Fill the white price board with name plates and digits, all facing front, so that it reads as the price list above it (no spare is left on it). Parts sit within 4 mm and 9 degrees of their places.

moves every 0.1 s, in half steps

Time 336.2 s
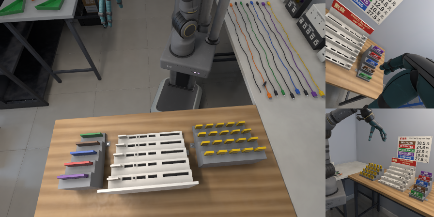C563 R460591381500600500470500404081t513490603i518589604m503590605e524580440

R499500498
B501495500
B502482500
B503468500
B504461500
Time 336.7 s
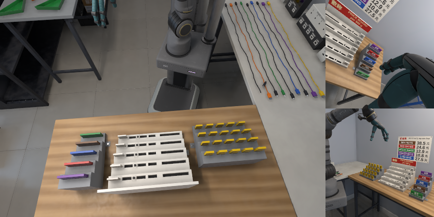C563 R452591382500600500470500404081t513490603i518589604m503590605e518580441

B504467500
B502482500
hold
hold
hold
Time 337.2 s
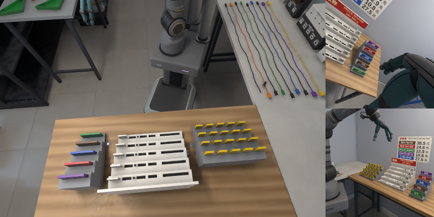C563 R445591383500600500470500404081t513490603i518589604m503590605e510580443

hold
hold
hold
hold
Ri499500500m500496500
Ri498500500m500476497
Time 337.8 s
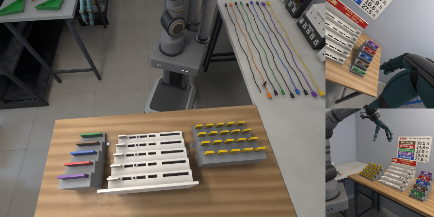C563 R445591383500600500470500404081t513490603i517589604m503587605e510580443

Ri496500500m501455480
Ri496500500m501455466
Rm501473462
Rm501490476
hold
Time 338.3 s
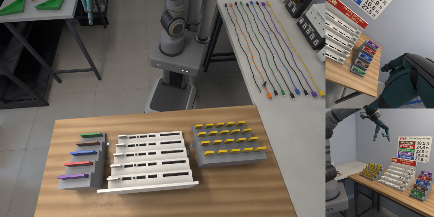C563 R445591383500600500470500404060t513490603i513588604m505537565e510580443

Rm500499497
R499500498t500502501i500498501
R506502489t500507501i500492501m500500499
R514506477t500512501i500488501
R529514455500498500500t500512501i500488500
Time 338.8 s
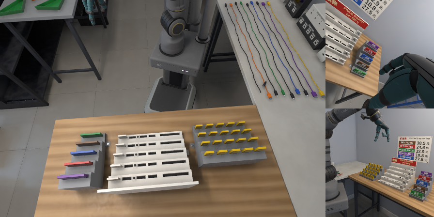C563 R446591381500600500470500404047t513497604i513577606m505536563e510580443

R542520436i500489500
R559526414500496500500t500506499i500489500
R571530400498496501500t500503498i500488500
R579534390498496501500t500507499i500490500
R585536388497494499500t500510500i500495500
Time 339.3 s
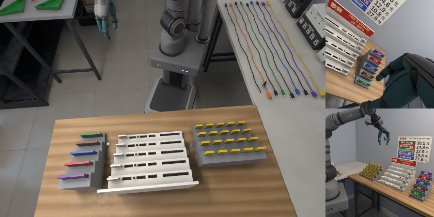C563 R459597364500600500473500404028t513508604i513561606m505536563e512580443

R587538387497494499500t500511500i500497500
R588540389497494499500t500501500i500497499
R588542391496494500500t500509499i501487497m500500498
R590542394496492500500t500503500i500499500m500501500
R593542397496490500500t500505500i499503501m500500501
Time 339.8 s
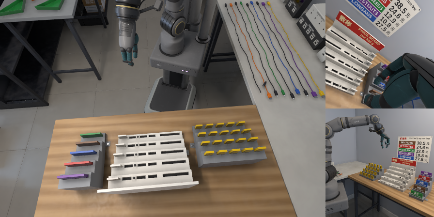C563 R477605342500600498477498403015t513518604i514555605m505537562e510581439

R596542398496490502500m500500501
R597542400496490502500
R599544401496492500500
R601546405496490500500
R602548409496490500500
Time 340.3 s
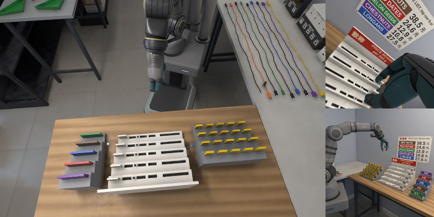C563 R497614323500600496483496401015t513520605i513559606m505537563e504583429

R607548413496490500500
R608550417496490500500
R611552423496490500500
R612554426496490500500
R614554432496490500500
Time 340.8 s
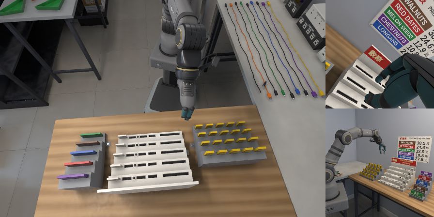C563 R519624306500600494490494401015t513520605i513559606m505537563e504588414

R617556437496490500500
R623556446496490500500
R624558454497490499500
R625560462497490499500
R626562470497490499500e552550448
